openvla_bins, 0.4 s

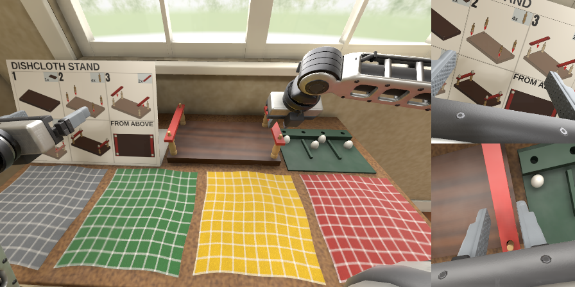R 182 -57 488, 2 31 95, 100 2 -3, 34. L -337 -59 349, -13 -50 86, 99 -9 10, 110. Base. Head -18 42. Camera 406, 0 -74 -67

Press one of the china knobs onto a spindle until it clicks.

128 123 110 128 128 128 78 128 128 128 128 128 128 255 128 128 128 128 128
